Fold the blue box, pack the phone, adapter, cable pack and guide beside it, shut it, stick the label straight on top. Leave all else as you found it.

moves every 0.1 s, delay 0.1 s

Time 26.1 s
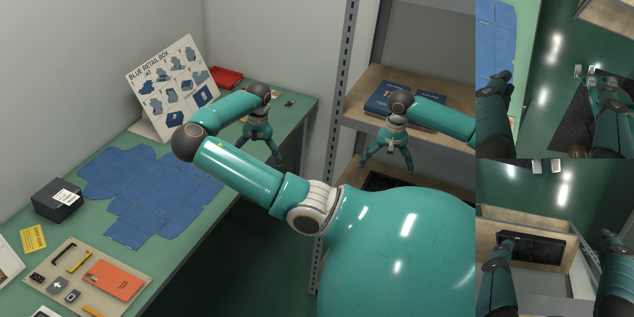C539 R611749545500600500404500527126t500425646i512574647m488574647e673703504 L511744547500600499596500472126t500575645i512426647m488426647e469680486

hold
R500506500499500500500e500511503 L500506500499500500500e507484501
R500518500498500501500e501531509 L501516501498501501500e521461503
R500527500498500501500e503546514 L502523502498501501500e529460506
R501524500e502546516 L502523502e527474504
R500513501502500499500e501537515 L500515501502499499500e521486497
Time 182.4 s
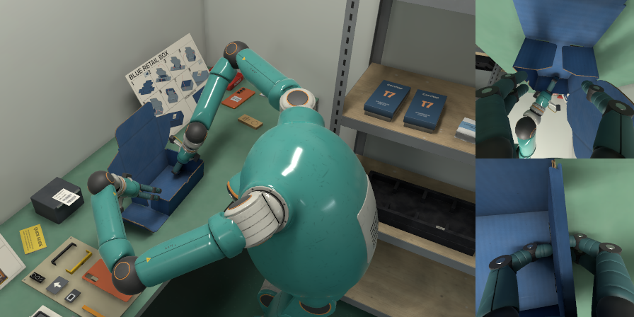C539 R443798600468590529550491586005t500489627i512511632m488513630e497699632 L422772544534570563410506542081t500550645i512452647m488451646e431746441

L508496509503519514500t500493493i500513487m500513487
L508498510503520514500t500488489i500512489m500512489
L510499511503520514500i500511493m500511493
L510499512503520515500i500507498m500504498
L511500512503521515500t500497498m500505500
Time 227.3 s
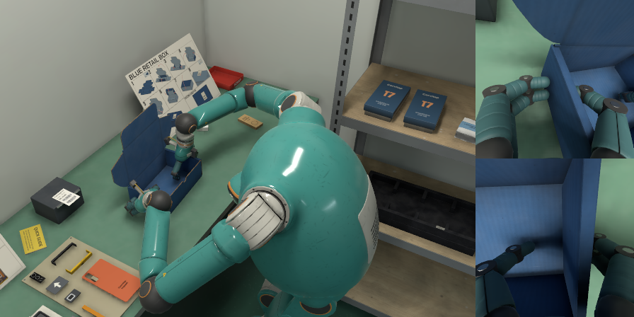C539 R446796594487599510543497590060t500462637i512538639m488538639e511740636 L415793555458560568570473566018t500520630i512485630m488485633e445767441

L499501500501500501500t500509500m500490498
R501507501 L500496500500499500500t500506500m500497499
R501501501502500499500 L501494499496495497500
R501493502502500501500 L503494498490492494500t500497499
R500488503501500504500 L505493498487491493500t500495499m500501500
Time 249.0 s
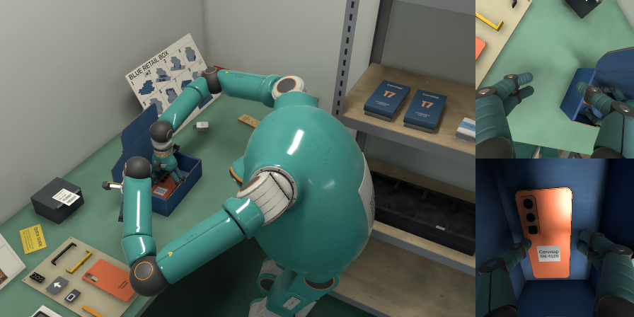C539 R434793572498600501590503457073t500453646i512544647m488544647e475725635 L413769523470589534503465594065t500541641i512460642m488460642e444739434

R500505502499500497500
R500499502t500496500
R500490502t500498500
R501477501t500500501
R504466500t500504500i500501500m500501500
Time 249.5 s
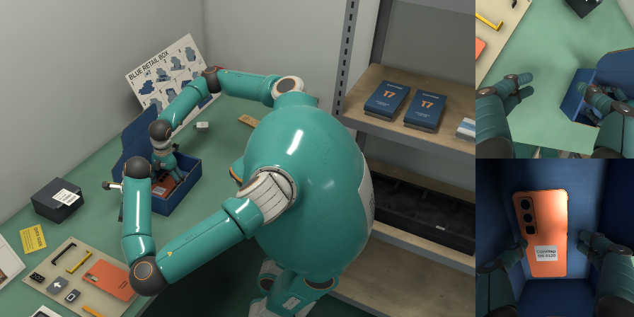C539 R434791573499600500590501457079t500448646i512544647m488544647e475724635 L412769524470589534503465594065t500541641i512460642m488460642e444739434

R507458504t500505500i500502500m500502500
R510457511t500504499i500503500m500503500
R516470525
R522486539
R525497546t500499500
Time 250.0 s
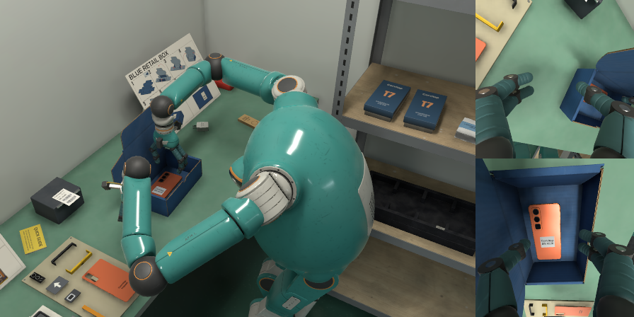C539 R439771579499600500590501457076t500453646i512546647m488546647e480714642 L412769523470589534503465594065t500541641i512460642m488460642e444739434

R524501548e542489533
R523502548
R522502547500501499500
R519503546499506501500
R515503545498512503500t500504499i500496498m500496498
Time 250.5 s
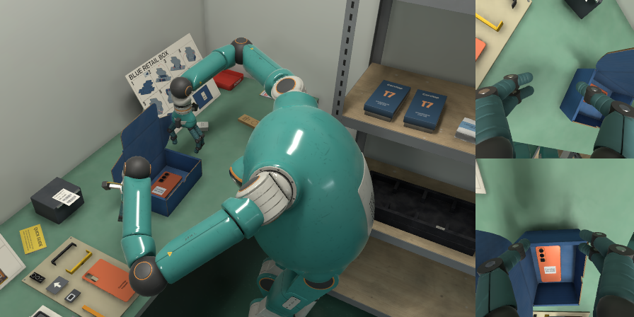C539 R451771605500600500590500457077t500452646i512546647m488546647e503708660 L412769523470589534503465594065t500541641i512460642m488460642e444739434

R510502543497519505500t500509492i500488487m500488487
R506502541496525506500t500512488i500488487m500488487
R504503540495527507500t500508490i500496493m500496493
R504503540495527507500i500499496m500499496
R503503541496527507500t500501498i500500498
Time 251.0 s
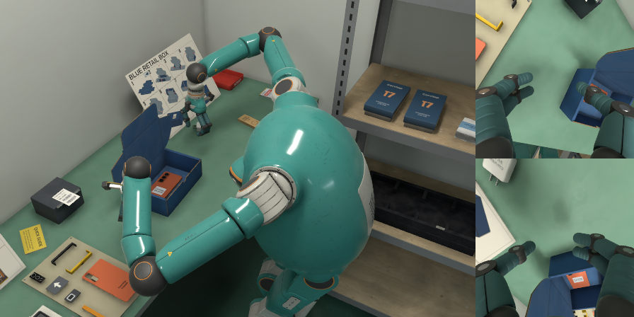C539 R456772628489599495567504426054t500463636i512534635m488534635e528701667 L412769523470589534503465594065t500541641i512460642m488460642e444739434

R503503540496527507500t500500499
R503503538496527507500t500501498
R503503535496526507500t500500502i500498499m500498499
R503506534497522506500t500499501i500500499m500500499
R504510534497516505500t500500499i500501500
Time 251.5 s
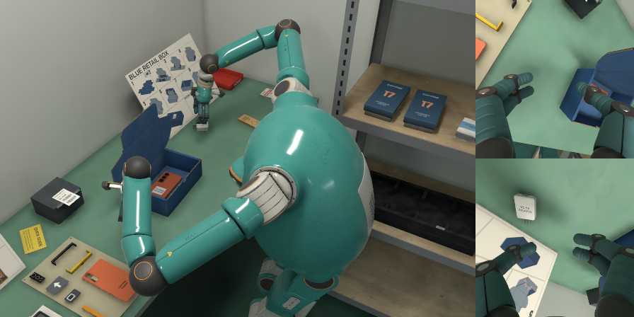C539 R457774650474596496522502402052t500465633i512534633m488534634e543694666 L412769523470589534503465594065t500541641i512460642m488460642e444739434

R503514531498509503500i500501500m500501500
R502516526
R501511514
hold
R500500500
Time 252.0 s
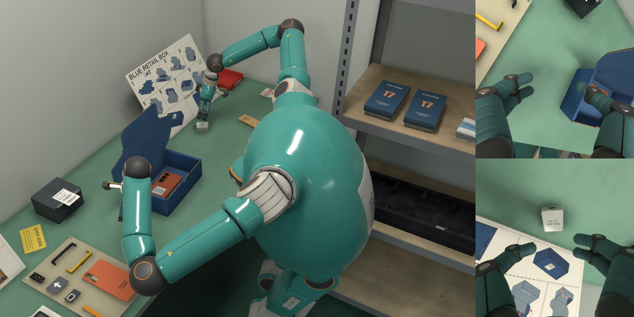C539 R458780664469595497506499400052t500465632i512534633m488534633e545694666 L412769524470589534503465594065t500541641i512460642m488460642e444739434

hold
hold
R500513501
R500525501
R500533501
R500533501
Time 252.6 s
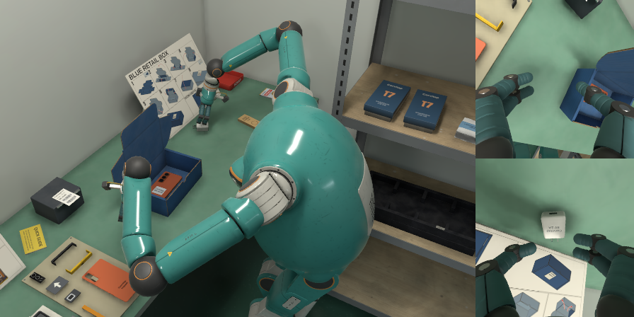C539 R458788665469595498506500400052t500465632i512534633m488534633e544696666 L412769523470589534503465594065t500541641i512460642m488460642e444739434

R500526501
R501516500t500504497i500495497m500495497
R501508500501500500500t500512497i500488497m500488497
R500504500i500488498m500488498
R500502500i500495499m500494499
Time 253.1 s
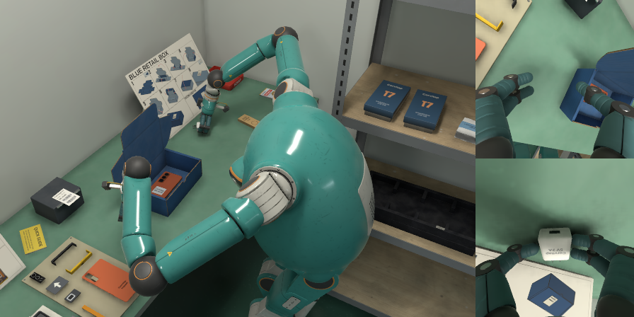C539 R458798665469595498506500400040t500471630i512528631m488528631e541702668 L412769524470589534503465594065t500541641i512460642m488460642e444739434

R500502500t500505499m500499500
Rt500511496i500495498m500495498
Rt500515494i500491497m500491496
Rt500516493i500489496m500489495
hold
R500501500
hold
R500498500
R500495500
R499489500
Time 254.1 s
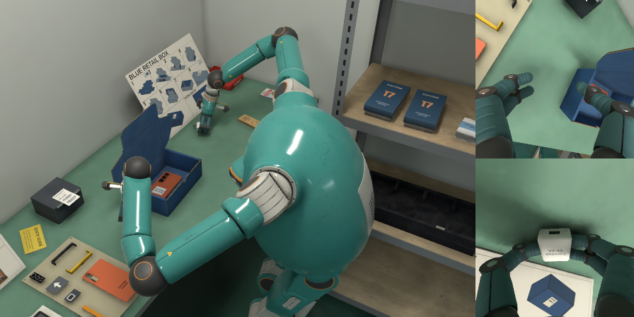C539 R458798665469595498506500400034t500475630i512526630m488526630e540703668 L412769524470589534503465594065t500541641i512460642m488460642e444739434

R500484499
R500476498
R500469495500499500500
R500469487500494500500
R500475479499488499500
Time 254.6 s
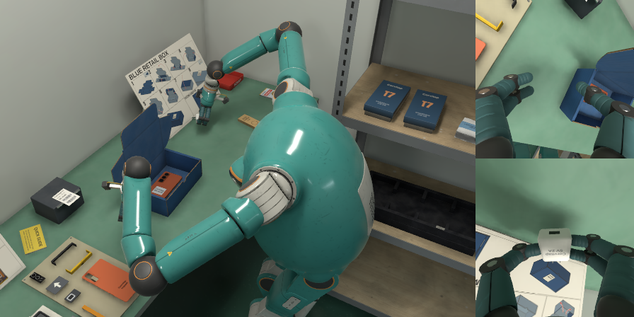C539 R458785663469595498508501400034t500475630i512526630m488526630e544697667 L412769524470589534503465594065t500541641i512460642m488460642e444739434

R500482474499481499500
R500488470499476500500
R500492466500473500500
R499493462500472500500
R499493460499473500500e490502501
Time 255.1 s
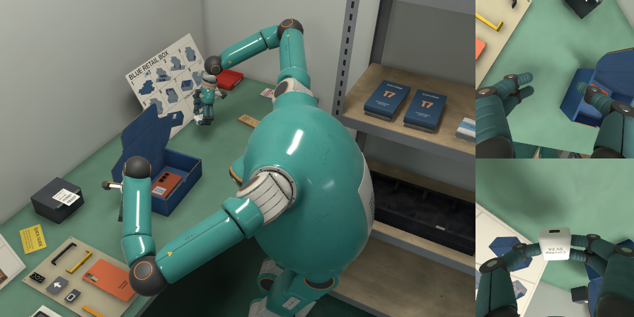C539 R459777647473595486548501412034t500475630i512526630m488526630e544694666 L412769524470589534503465594065t500541641i512460642m488460642e444739434

R500492460499473500500
R500492460499473500500
R500494462500474499500
R499493467500477499500
R500495475499482500500
